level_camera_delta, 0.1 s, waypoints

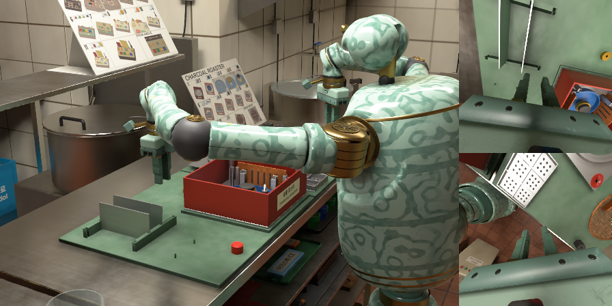R 315 530 1830, 1 100 0, -41 0 91, 25. L -179 566 1474, 1 100 0, 49 0 87, 24. Base. Camera 1567, 0 32 95, 100 1 0

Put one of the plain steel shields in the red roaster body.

R500499500 L450520488501499502500 B500500500
